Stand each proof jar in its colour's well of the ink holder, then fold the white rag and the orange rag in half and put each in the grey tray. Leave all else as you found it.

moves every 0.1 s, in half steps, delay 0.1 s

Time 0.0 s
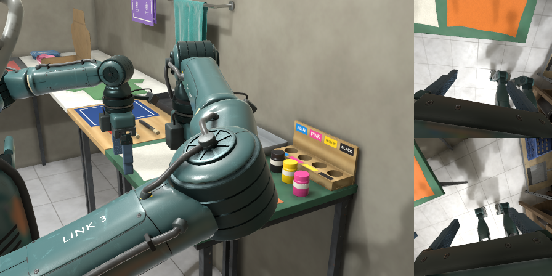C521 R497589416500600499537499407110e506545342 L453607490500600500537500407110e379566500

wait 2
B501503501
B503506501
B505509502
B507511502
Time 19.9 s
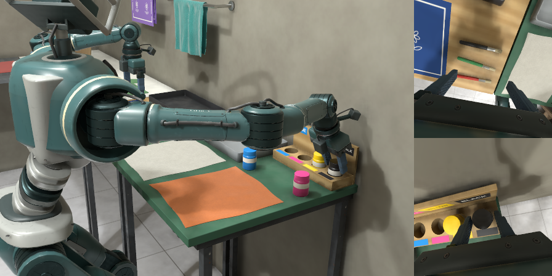C521 R593633539533591525551505414049e530575464 L437607639500600500552500415110e363566636

R477454487500500500511
R462452479
R448454469498500498500
R431470459
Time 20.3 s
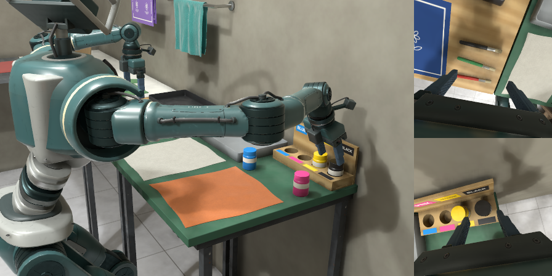C521 R585623535534591525551505414060e529570455 L437607639500600500552500415110e363566636

R417488453496500497500
R417502455494500497500
R427506460
R447506471496500499500
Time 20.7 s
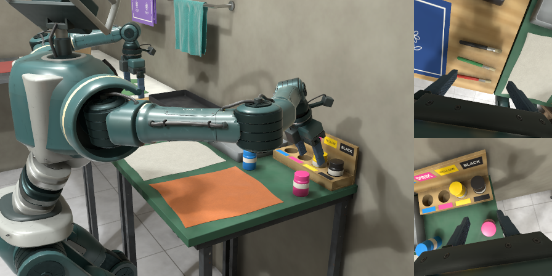C521 R569622525536590523551501414060e525568441 L437607639500600500552500415110e363566636

R466506479
R483506492
R494508497
R500506500
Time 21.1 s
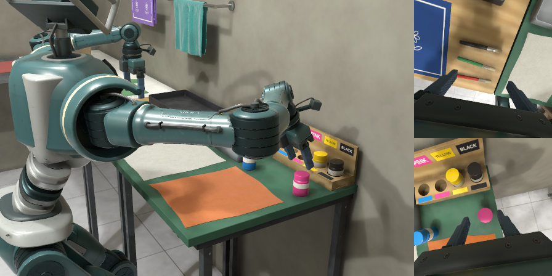C521 R564623523537590522551500414060e524569438 L437607639500600500552500415110e363566636

R500504500
hold
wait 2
R502506502
R504516503
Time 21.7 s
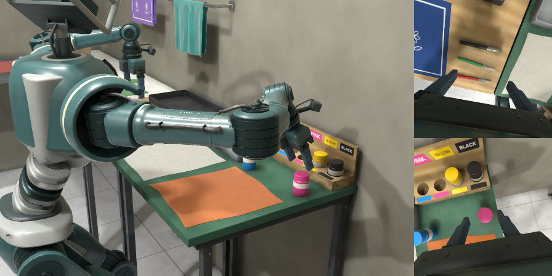C521 R564624523536591522551500414060e524569438 L437607639500600500552500415110e363566636

R504528503
R504536503
R502540502
R502540502
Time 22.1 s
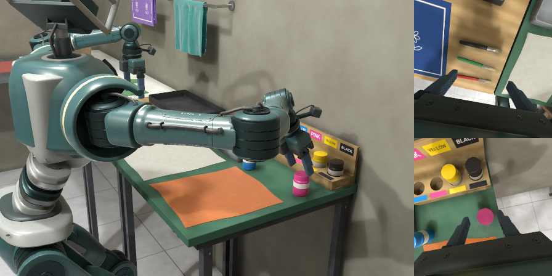C521 R565630523536591522551500414060e524572439 L437607639500600500552500415110e363566636

R502528500
R500518500500500500474e500498500
R500510500
R500504500
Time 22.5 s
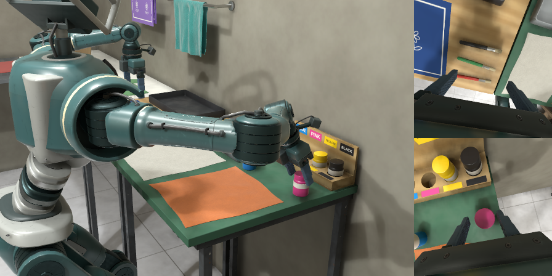C521 R565636523536591522551500414055e525572439 L437607639500600500552500415110e362566636

R500502500
hold
hold
R500490500
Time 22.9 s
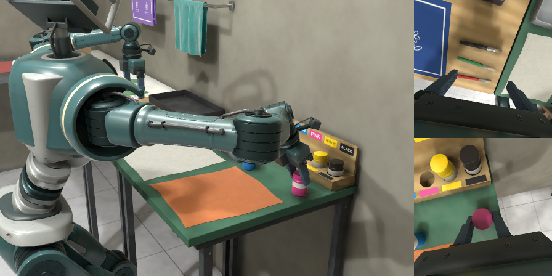C521 R565636523536591522551500414041e525572439 L437607639500600500552500415110e362566636

R500476500500500500490
R500452500
R500436502
R503426510
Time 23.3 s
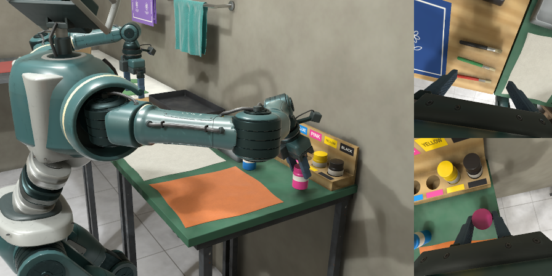C521 R565627523536591522551500414040e524570439 L437607639500600500552500415110e362566636

R505426523
R510440544
R516460565
R523482586
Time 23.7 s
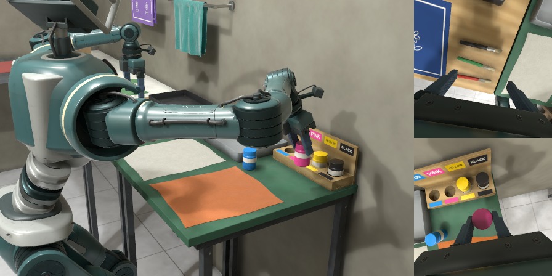C521 R567615532536591521551500414040e527565447 L437607639500600500552500415110e362566636

R527492600
R529500605
R527502604
R526510596
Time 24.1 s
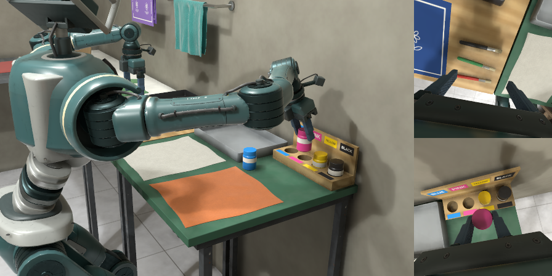C521 R573614556536591521551500414040e529565470 L437607639500600500552500415110e362566636

R521520583
R516532561
R511536538500500500500
R508532517
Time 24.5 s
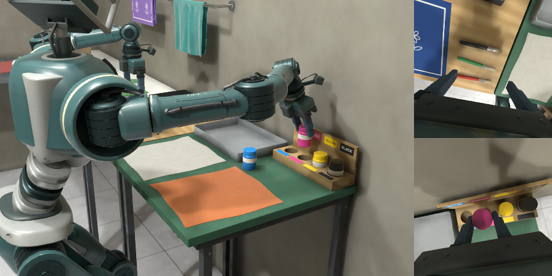C521 R576619567536591521551500414040e527568485 L437607639500600500552500415110e362566636

R503526506
R500518500
R500510498
R500504498
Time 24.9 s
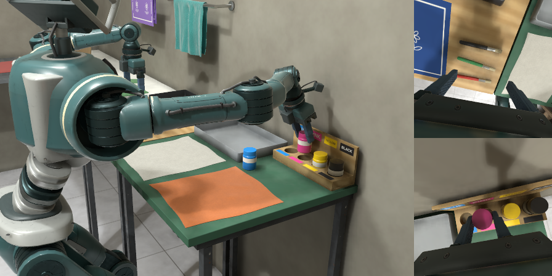C521 R576624568536591521551500414040e527570486 L437607639500600500552500415110e362566636

hold
hold
R500500500
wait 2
R502502498
R502506498
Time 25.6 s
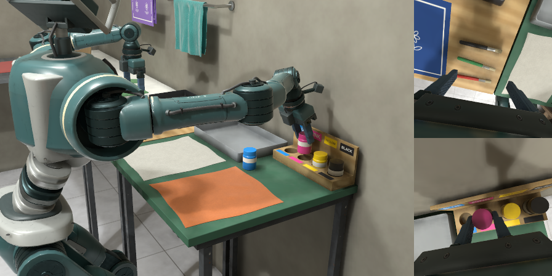C521 R576624568536591521551500414040e527570486 L437607639500600500552500415110e362566636

R504512497
R504518497
R503526496
R500530498
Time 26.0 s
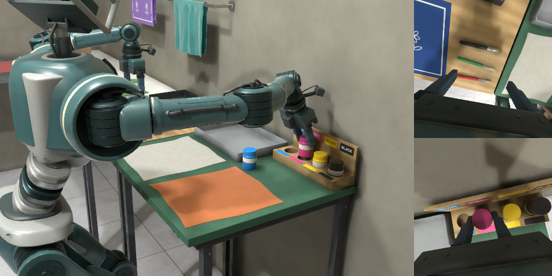C521 R577628567536591521551500414040e527572486 L437607639500600500552500415110e362566636

R500530500
R500528500
R500522502
R500514500
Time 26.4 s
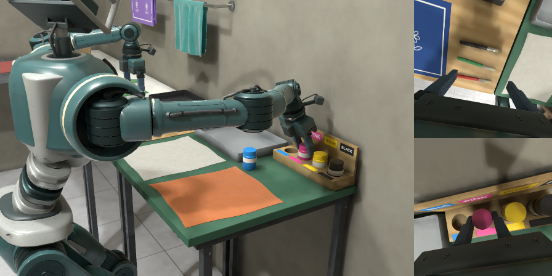C521 R577634567536591521551500414040e527575486 L437607639500600500552500415110e362566636

R500506500
hold
hold
R500502498500500500510
R500500498500500500509
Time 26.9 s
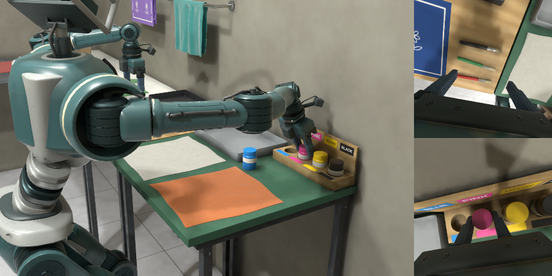C521 R577634567537591522551500414046e527575486 L437607639500600500552500415110e362566636

R500496500
hold
R496490499
R493480495
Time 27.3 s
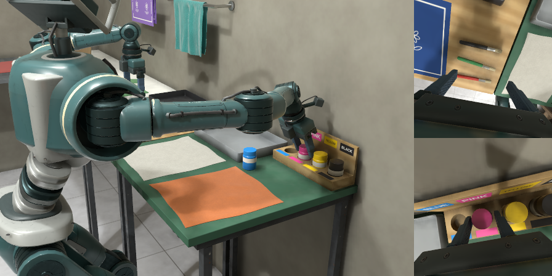C521 R577633567537591522551500414049e527575486 L437607639500600500552500415110e362566636

R485464492
R477454489500500500511e503464476
R464450485500506500500e503462474
R448456483500512502500
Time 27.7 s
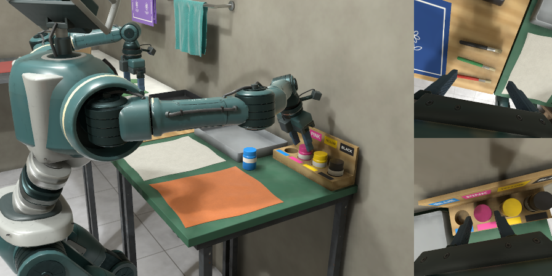C521 R573626565537590522550500414055e528569481 L437607639500600500552500415110e363566636

R433470487500520500500
R426486494498528500500
R419498500498534502500
R417504503500538502500
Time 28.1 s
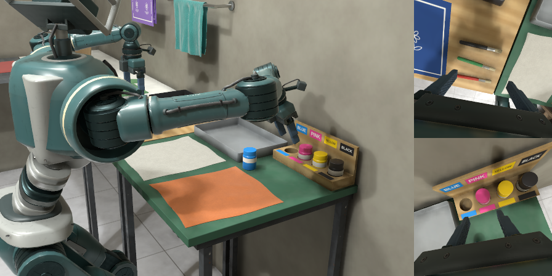C521 R559621563540590515536500407060e528564480 L437607639500600500552500415110e363566636

R417506505500540500500
R419506505500540500500
R425506504500538502500
R433506503500532502500
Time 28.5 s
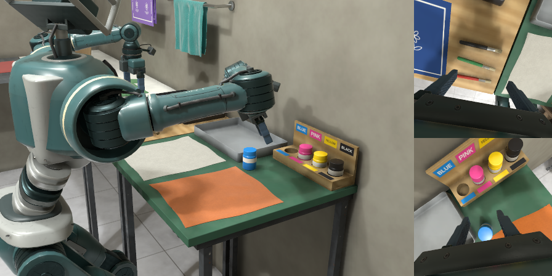C521 R542622563543590503508500400060e526563487 L437607639500600500552500415110e363566636

R453504502500524502500
R472504500500514500500
R486504500500506500500
R496506501
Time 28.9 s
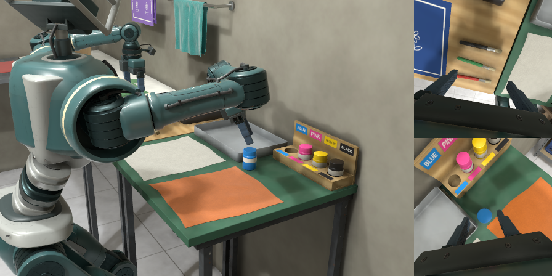C521 R533622563543590497493500400060e525563491 L437607639500600500552500415110e363566636

R500506500
hold
R500502500
hold
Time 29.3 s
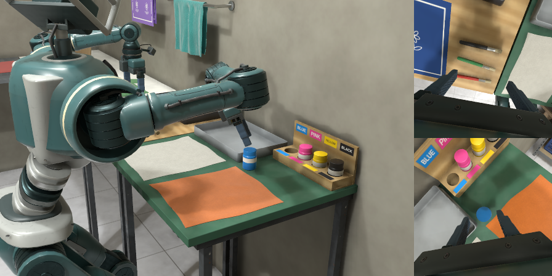C521 R532623563542591497493500400060e525563491 L437607639500600500552500415110e363566636

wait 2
R504506501
R506514503
R508526503
R510536503
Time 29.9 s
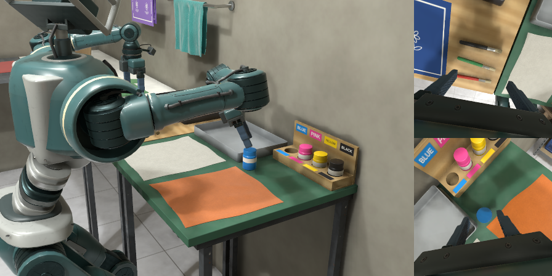C521 R533626564542591497493500400060e525565492 L437607639500600500552500415110e363566636

R508540503
R502540502
R500530500
R500520500500502500474
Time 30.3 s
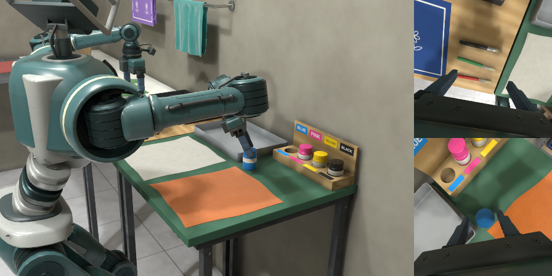C521 R534634564542591497493500400060e525569493 L437607639500600500552500415110e363566636

R500510500
R500504500500500500500
R500502500
hold
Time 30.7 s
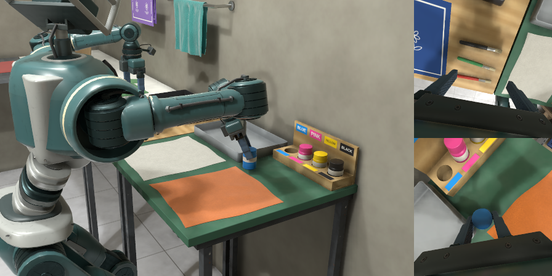C521 R534636564542591497492500400040e525570493 L437607639500600500552500415110e363566636

hold
R500492500
R502480500500500500490
R506464503500498500500
R511454506500494500500
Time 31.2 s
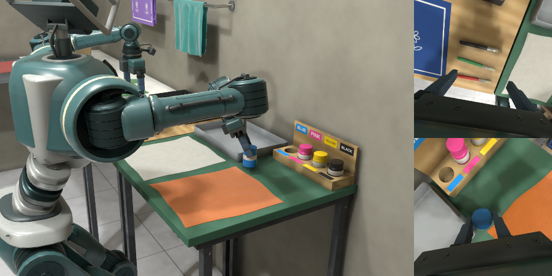C521 R535631565542591497493500400040e525568493 L437607639500600500552500415110e363566636

R525454511500488500500
R538460519500480500500
R551476525500472500500
R563486530500468500500
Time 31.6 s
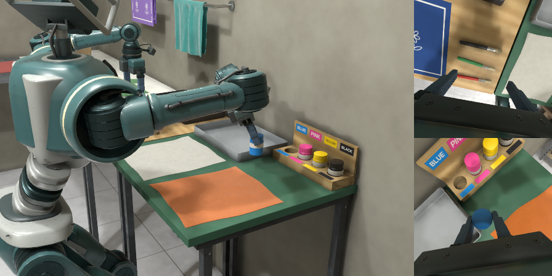C521 R544624569542591504509500400040e525565492 L437607639500600500552500415110e363566636

R570494533502466498500
R570498537502464498500
R568498535500464498500
R566498535500464500500
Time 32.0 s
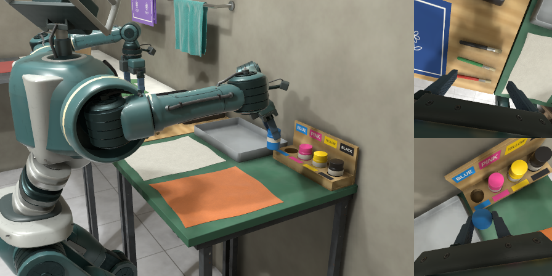C521 R557623576540591513531500405040e524567494 L437607639500600500552500415110e363566636

R561498530500468500500
R549500525500474498500
R532500516500482498500
R519498511500488500500
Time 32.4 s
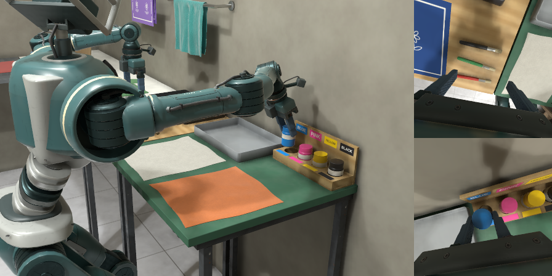C521 R567623581537591520549500413040e523569498 L437607639500600500552500415110e363566636

R509502505
hold
R500506500
hold
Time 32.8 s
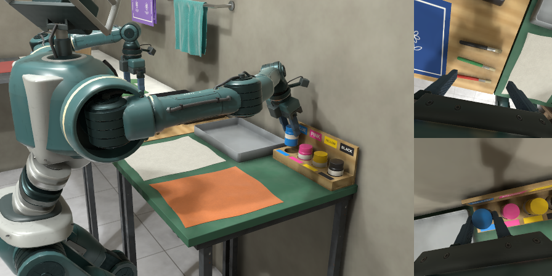C521 R568624582536591521551500414040e523570499 L437607639500600500552500415110e363566636

hold
hold
R500502500
R500506498
R501514496
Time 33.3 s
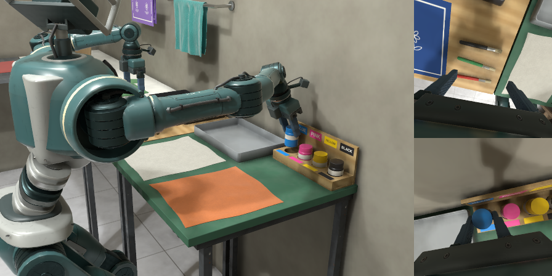C521 R568625582536591521551500414040e523571499 L437607639500600500552500415110e363566636

R503518494
R503524496
R502528498
R500532498
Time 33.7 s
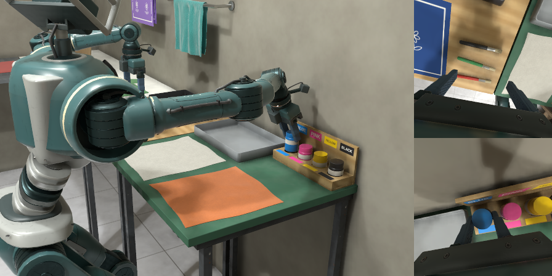C521 R569629581536591521551500414040e523573498 L437607639500600500552500415110e363566636

R500530500
R500522500
R500514500
hold
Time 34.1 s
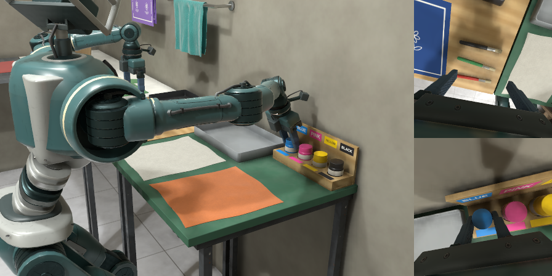C521 R569634581536591521551500414040e523575499 L437607639500600500552500415110e363566636

hold
R500504500500500500500
hold
R500504500500500500510
R500502500500500500509
R500500500
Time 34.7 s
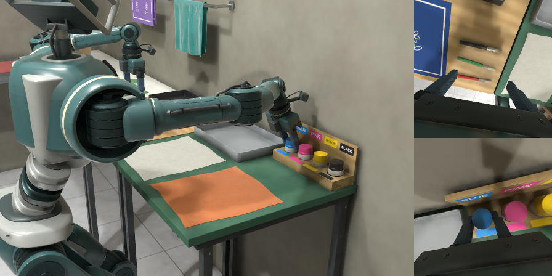C521 R569634581536591521551500414049e523575498 L437607639500600500552500415110e363566636

R500496500
R498494500
R496490497
R495482495
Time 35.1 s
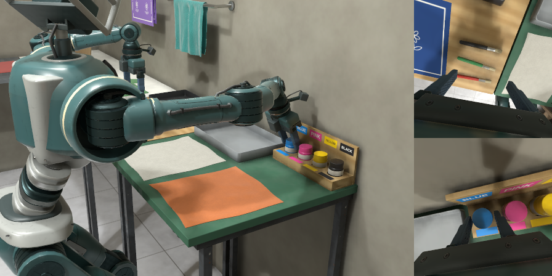C521 R568633581537591521551500414049e523575498 L437607639500600500552500415110e363566636

R487466492
R477454489500500500497 L500500500500500500460
R464448485500504502500 L501502496500504500460
R454456480499510504500 L503504492500510500460
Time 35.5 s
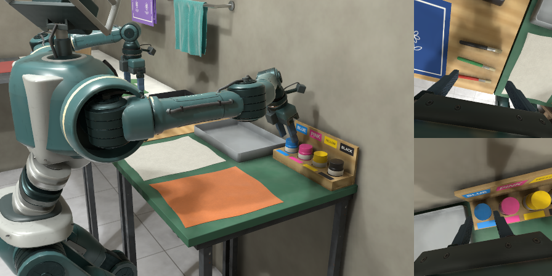C521 R564625578537591521550500413046e525570493 L437607639500600500551500414096e363566636

R444472481501518506500 L508510487500518500460
R436488482503526508500 L511514481500526500460
R433502485503532510500 L513516476500532500468
R433506487502536512500 L516518474500536500500
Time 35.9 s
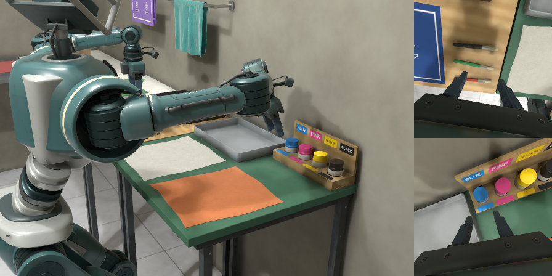C521 R549621574535592516531505405046e526566490 L440610635500600500532500405055e364566637

R433510489502538512500 L516520472500538500500
R433510491502538512500 L516520472500540500500
R433510491502538512500 L516518472500540500500
R433510489502538512500 L516518472500538500500
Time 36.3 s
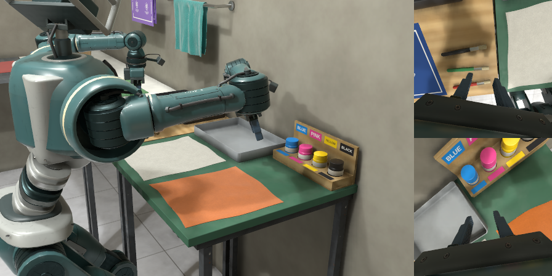C521 R535623571530595508503508400046e525566491 L443615629500600500504500400046e368564638

R433510489502538512500 L514518472498538500500
R433508489502538512500 L514520472498540500500e516490504
R433508491502538512500 L516520470500540500500e520484505
R433510491502536512500 L516518470500538498500
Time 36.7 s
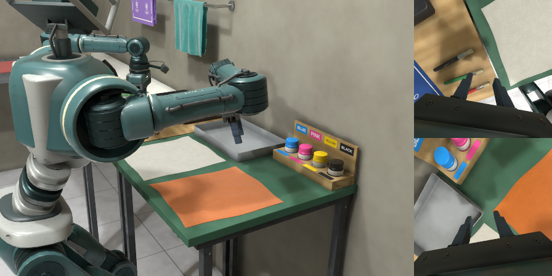C521 R523625569524597503478509403046e525567493 L446618623500600500479500402046e372562639

R433510489502536512500 L516518472500538500500
R433508489504538513500 L514520474500538500500
R435508491504538513500 L516520472500538500500
R433510491502538512500 L516520472498538500500
